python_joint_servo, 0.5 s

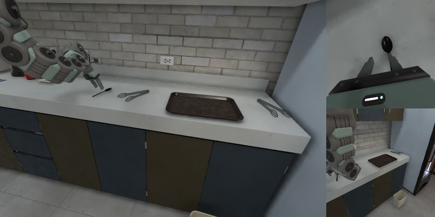R joints -24 3 22 28 28 -33 50, 644 48 40, 42 -11 -90, -26 -97 0, 50. Torso joints 438. Base. Camera -315 -620 438, 87 17 -46, 21 -98 4
arm.servo_j([-0.422, 0.057, 0.385, 0.491, 0.490, -0.581, 0.868])
arm.gripper.move(0.050)
torso.move(0.438)
base.move(0.000, 0.000, 0.000)

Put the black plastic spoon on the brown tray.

arm.servo_j([-0.377, 0.044, 0.384, 0.505, 0.507, -0.582, 0.860])
torso.move(0.439)
